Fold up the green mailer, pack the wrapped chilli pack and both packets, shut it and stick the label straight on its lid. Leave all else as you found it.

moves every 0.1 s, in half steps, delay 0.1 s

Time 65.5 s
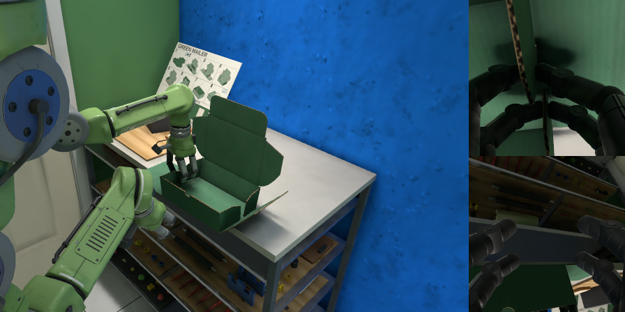C529 R460653423497584555405481523052t518466646i518535647m482534647r482466647e438612316 L469654481500600500437500578000t519496641i518482643m482493639r482507638e409592432

R611502440473510519500 L509508488
R622512447484512515500
R627516446495516513500
R621510443507522514500
R611496440513528517500
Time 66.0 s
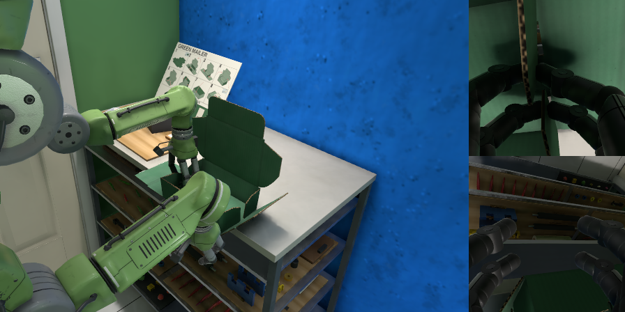C529 R490655407488589544412469537052t518466646i518535647m482534647r482466647e438611329 L471655480501600500438500578000t519496641i518482643m482493639r482507638e410592431

R595474441513534523500
R577454449510536529500
R550446470501536533500
R527450490493530531500
R511470498493516521500
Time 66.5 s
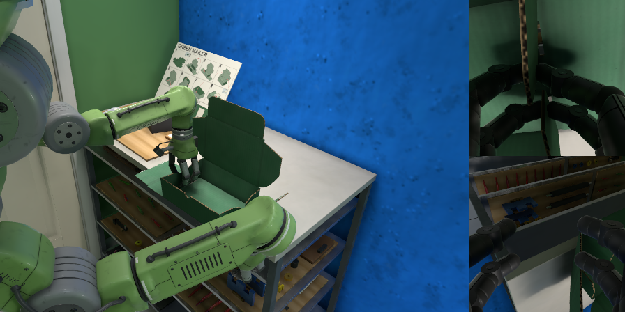C529 R509646396482581556439447558052t518466646i518535647m482534647r482466647e448608335 L471655480501600500438500578000t518496641i518482643m482493639r482507638e410593431

hold
hold
hold
R539504509503490503500 L498504498
R575508521509484506500
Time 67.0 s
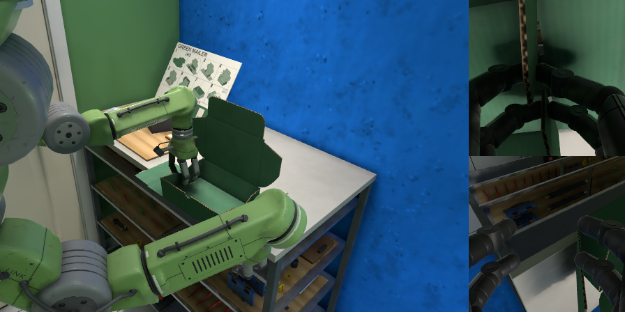C529 R511644396478581555444444561052t518466646i518535647m482534647r482466647e452606336 L471655480501600500438500578000t518496641i518482643m482493639r482507638e410593431

R585506533514490501500
R575504543516502493500
R563500551518512485500 L498504500
R555496559520520482500
R552494563521524478500
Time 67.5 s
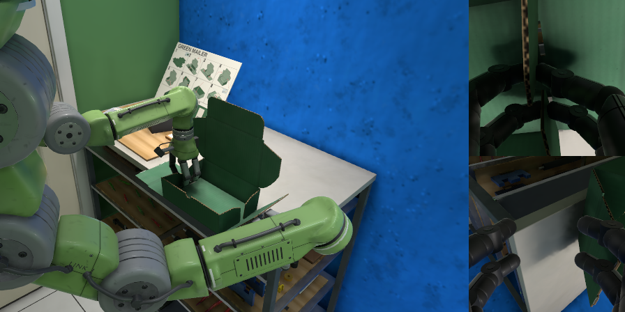C529 R531645407480573565441438552052t518466646i518535647m482534647r482466647e470605342 L471655480501600501438500578000t518496641i518482643m482493639r482507638e410593431

R554496563521524478500
R554496561523524478500
R546494559521522480500
R508476555513516487500
R464456552
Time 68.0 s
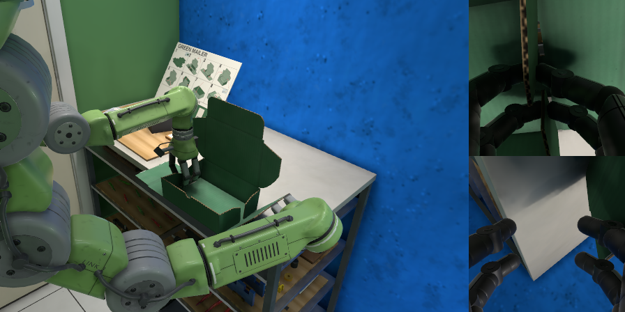C529 R546643424505561579441438552052t518466646i518535647m482534647r482466647e471607344 L471655480501600501438500578000t518496641i518482643m482493639r482507638e410593431

R442446551
R437448552499500496500
R435460555494500490500 L496506499
R432476557489500485500i500500499 L496510499
R435488553488502479500 L496516499
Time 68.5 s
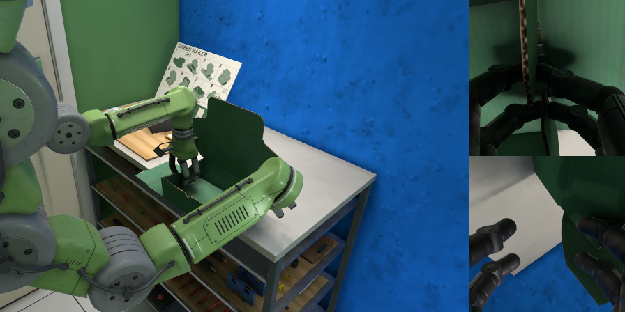C529 R531631438511563577438443555052t518466646i518534647m482534647r482466647e463608346 L471655480501600501438500578000t518496641i518482643m482493639r482507638e410593431

R440500548491506476500 L496520499
R451518538500510471500 L496522499
R459536528507512469500 L496522499
R469548518505510468500i500504501
R479550512499508467500i500504501
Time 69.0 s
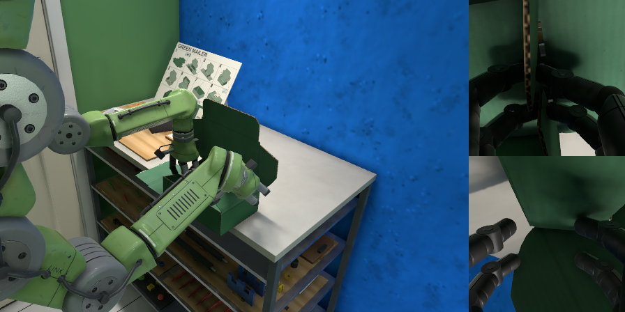C529 R518635448532559574431461561049t518466646i518532646m482534647r482466647e452611344 L472657480501600501438500578000t518495640i518482642m482492639r482506638e410593432

R484544507491504465500i500504501
R487538505485502466500i500503501
R490532506478502469500
R492528507477502473500
R495518503485500484500
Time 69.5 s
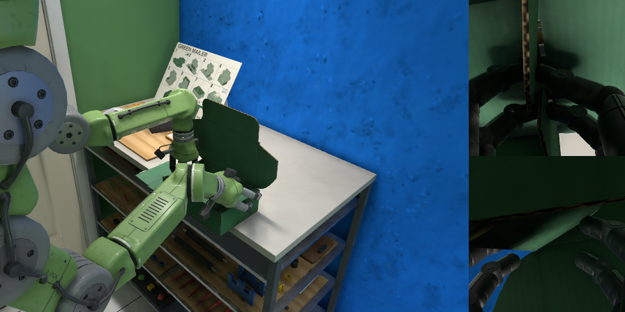C529 R515644450551555566425490566054t518466646i518536647m482534647r482466647e447614341 L472657480501600501438500578000t518495640i518482642m482492639r482506638e411593432

R498510500493500494500i500499501
Rt500500501
Ri500498500
Ri500497499
R505506497498500502500t500504500i500499499m500496500r500504500 L492514498
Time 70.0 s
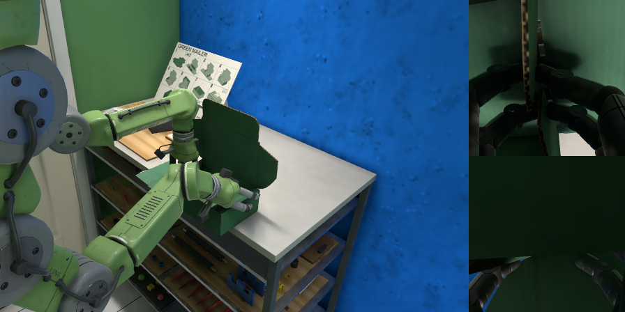C529 R515645451554555564425496566054t518466647i518536647m482534647r482466647e447614342 L472657480501600500438500578000t518495640i518482642m482492639r482506638e411593432

R512514492490500506500t500506500m500495500r500505500 L492508498
R517520489486500509500t500506500i500499500m500495500r500505500 L494502499
R514522491485500511500t500506500i500499500m500495500r500505500
R509520496485500511500t500506500i500499500m500495500r500505500 L495504497
R504518499485500511500t500506500m500495500r500505500
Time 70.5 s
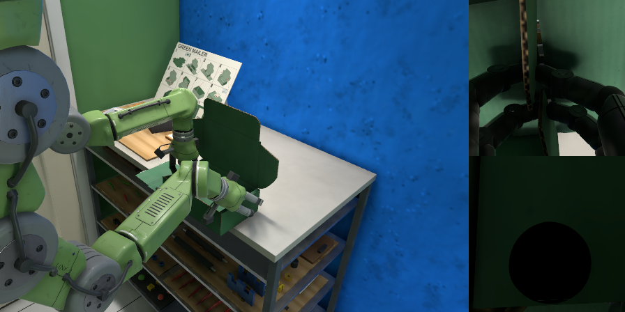C529 R518650449549565558425497566048t518474647i518537647m482528647r482472647e449613344 L471657480501600500438500578000t518495640i518482642m482492639r482506638e410593432

R504518499485500511500t500506500m500495500r500505500
R504512499488500508500t500506500m500495500r500505500
R502508498491500504500t500506500m500495500r500505500
R500504498t500506500m500500499r500505500
R500504498t500506500m500501500r500505500
